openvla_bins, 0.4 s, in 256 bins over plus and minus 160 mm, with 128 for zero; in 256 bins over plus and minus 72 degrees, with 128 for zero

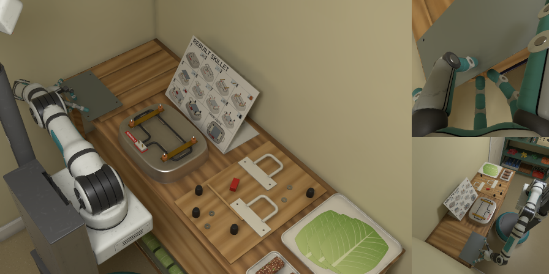R -575 -149 2141, 54 13 83, -57 79 24, 24, tips 0 -20 146, 112 -36 130, 12 16 147, -12 16 147, -112 -36 130. Base. Camera 1556, 4 -66 -75

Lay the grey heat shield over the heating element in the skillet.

143 120 136 128 128 128 39 128 128 128 128 128 128 128 128 128 128 128 128 128 128 128 128 128 128
